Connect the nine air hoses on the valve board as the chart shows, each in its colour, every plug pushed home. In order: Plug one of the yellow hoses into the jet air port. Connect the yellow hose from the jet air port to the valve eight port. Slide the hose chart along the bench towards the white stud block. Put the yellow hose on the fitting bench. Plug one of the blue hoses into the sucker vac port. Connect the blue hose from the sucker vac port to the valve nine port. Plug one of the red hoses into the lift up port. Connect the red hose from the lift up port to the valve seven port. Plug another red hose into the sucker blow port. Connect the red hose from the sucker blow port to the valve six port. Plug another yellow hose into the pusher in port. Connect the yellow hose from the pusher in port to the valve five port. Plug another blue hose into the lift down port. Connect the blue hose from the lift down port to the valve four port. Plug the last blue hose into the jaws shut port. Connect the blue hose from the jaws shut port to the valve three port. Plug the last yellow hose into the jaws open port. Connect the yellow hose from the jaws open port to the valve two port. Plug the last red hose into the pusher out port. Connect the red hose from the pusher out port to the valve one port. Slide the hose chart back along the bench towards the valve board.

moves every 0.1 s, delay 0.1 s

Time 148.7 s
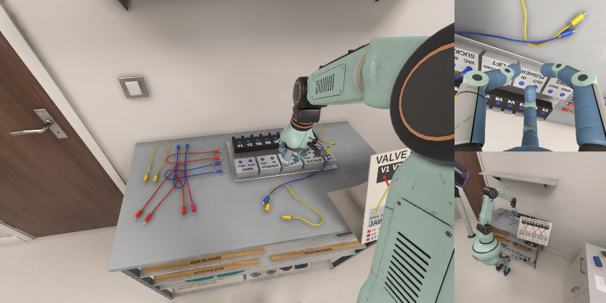C547 R551626355501600501400501509030t500477647i521512646m480511646e551517280

R473534474499528501500t500505498i495497498m506497498
R480543480499527501500t500497501i502501502m498501502
R486550487500527501500
R491548492500526502500
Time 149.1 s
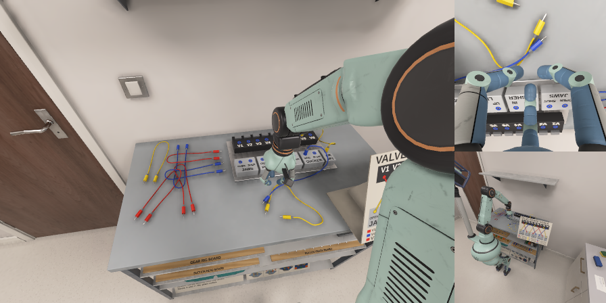C547 R539640343501600500412501548021t500481645i517510645m484509645e547518280

R496531495500517501500
R499510498
hold
R500500500
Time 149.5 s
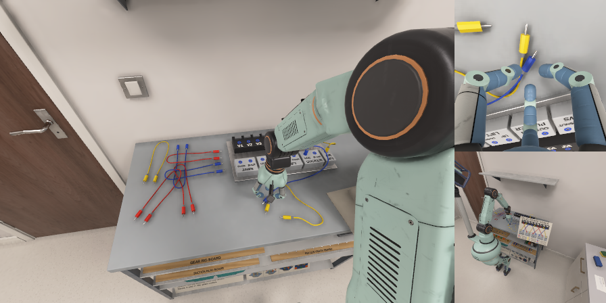C547 R537654340501600500427501568027t500478647i519511647m482510647e545522287

R500502501
R497509503500500501500
R495516504
R497519503
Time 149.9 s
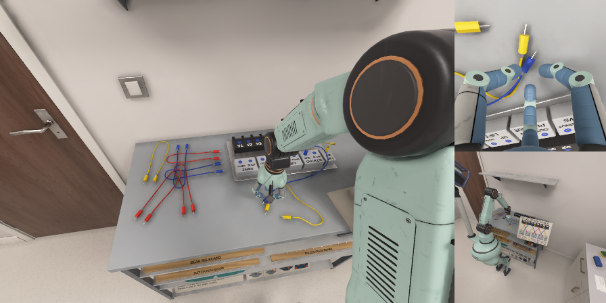C547 R536655341500600500427500568027t500478647i519511647m482511647e545523289

R499516501
R500510500
R500506499
hold
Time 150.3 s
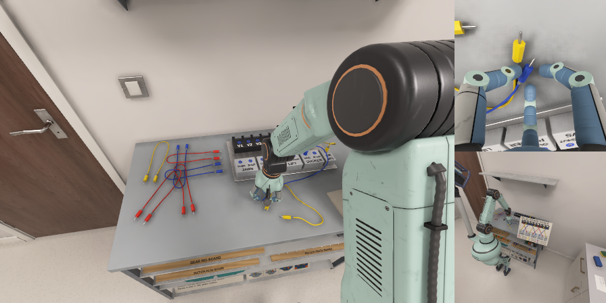C547 R536661342500600500427500568027t500479646i519511647m482511647e544526293

hold
hold
Rt500498502
Rt500497502
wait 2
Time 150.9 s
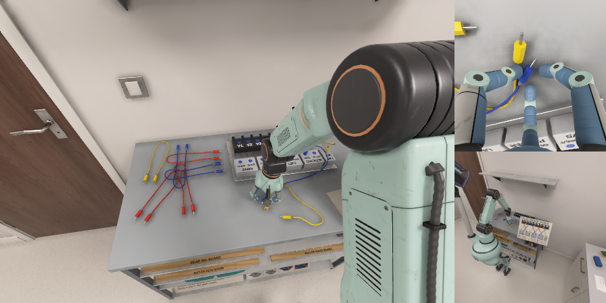C547 R536661342500600500427501568027t500480646i519511647m482511647e544527293

Rt500497502
Rt500496503
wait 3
Rt500495502
hold
Rt500504501i495497500m505497500
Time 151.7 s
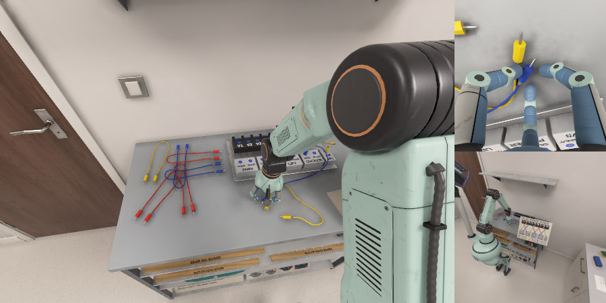C547 R536661342501600500427501568027t500479647i519511647m482511647e544527293

Rt500505500
Rt500501500
Rt500499500i495497500m505497500
Ri495497500m505497500
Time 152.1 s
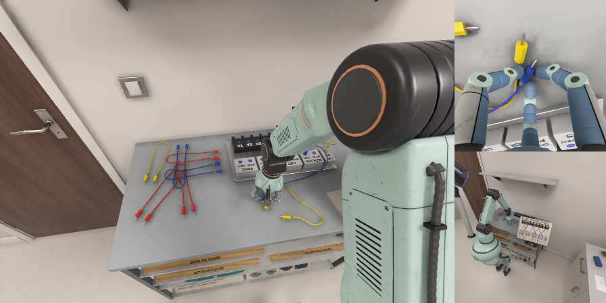C547 R536661342501600500427501568019t500481646i515508647m486508647e543527293

Ri495497500m505497500
Ri495497499m505497499
Ri495497499m506497499
Ri495497499m506497499
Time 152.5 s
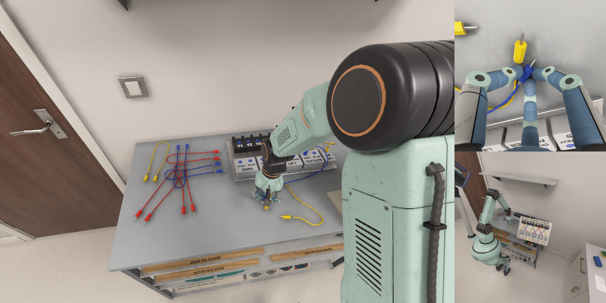C547 R536661342501600500427501568012t500480646i509506647m491505647e544527293

Ri496497500m505497500
Ri495497500m505496500
Ri495497499m506496499
Ri493496499
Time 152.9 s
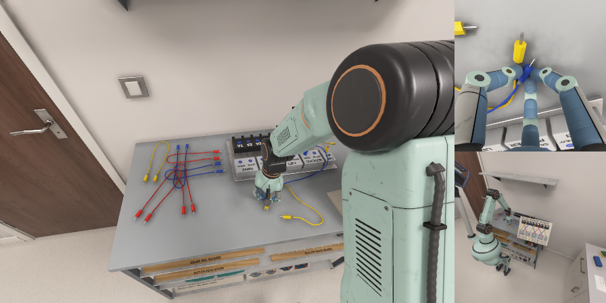C547 R536661342501600500427501568008t500479646i507504648m494504649e544527293

Rt500503499i494496496m507496496
Rt500510496i486492491m515491490
Rt500516493i479488484m522487484
Rt500518492i476487482m524486481
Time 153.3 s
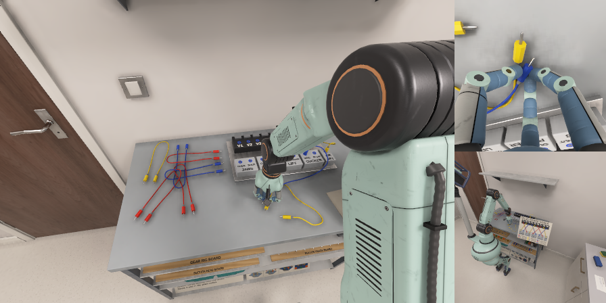C547 R536661342500600500427501568006t500480646i506503648m495503648e544527293

hold
Ri477488483m524487482
hold
hold
Rt500515494i480490486m520489485
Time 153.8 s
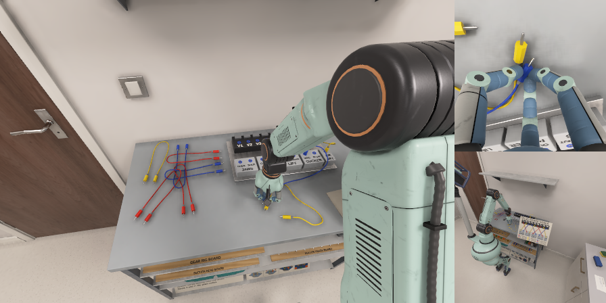C547 R536661342501600500427501568005t500480646i506502647m496502648e544527293

Rt500508497i493497493m507497493
Rt500501500i508506498m491506498
Rt500497501i513509499m485509499
hold
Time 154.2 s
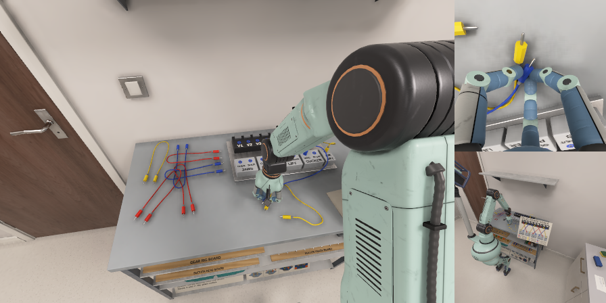C547 R536661342501600500427501568009t500480646i508505645m493505646e544527293

Rt500496501i510505501
Ri504502501
Rt500497502
Rt500496502
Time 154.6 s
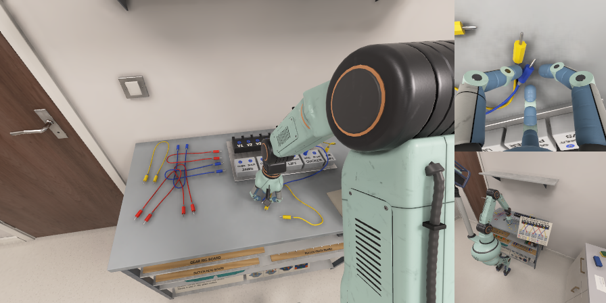C547 R536661342500600500427501568028t500479645i519511646m481511647e544527293

R499503500
R499501500t500496503
R499497500t500496503
R500490499
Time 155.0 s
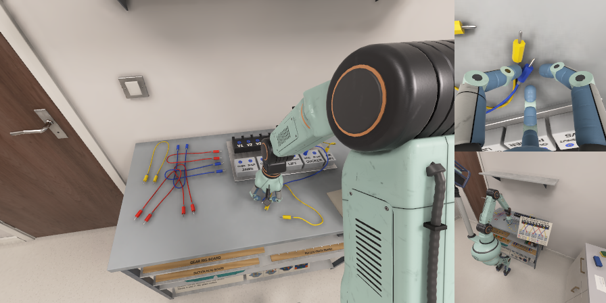C547 R536661342500600500427500568029t500478646i519511647m480511647e544526293

R500481499t500497501
R500481500t500501499
R500490500t500502498
hold
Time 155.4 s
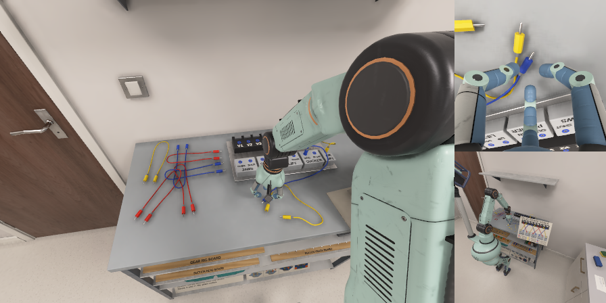C547 R535654342500600500427500568031t500475648i519511647m480511647e544523289

hold
Rt500501500
hold
R500504500t500502500i497498499m503498499
R501512500500499500500t500507497i490495496m509494496
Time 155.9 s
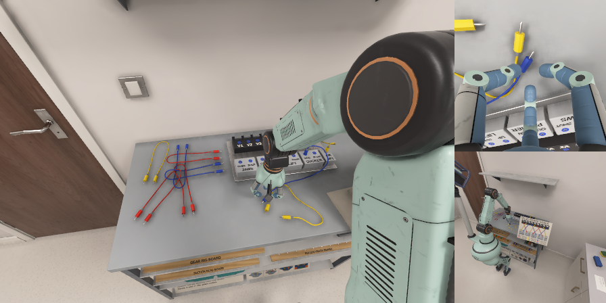C547 R535654342500600500427500568029t500478647i519511647m480511647e545523288

R501516500t500503499i496498499m504498499
R500516500t500500501i501501501m499501501
R499511501t500497502
R498506502
